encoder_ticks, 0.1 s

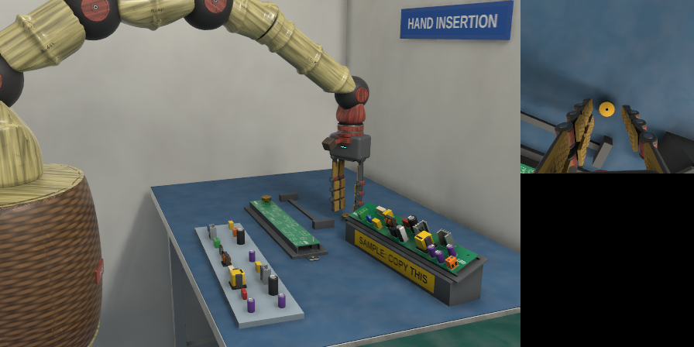R joints -22 58 17 49 0 55 -20, 758 290 43, -1 0 -100, 66 -75 -1, 44. Torso joints 266. Base. Camera 450 -993 466, 7 97 -25, 100 -7 -2
1802,2712,2246,2608,2049,2677,1823,44,266,0,0,2048

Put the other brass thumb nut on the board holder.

1802,2720,2248,2606,2049,2669,1823,39,266,0,0,2048
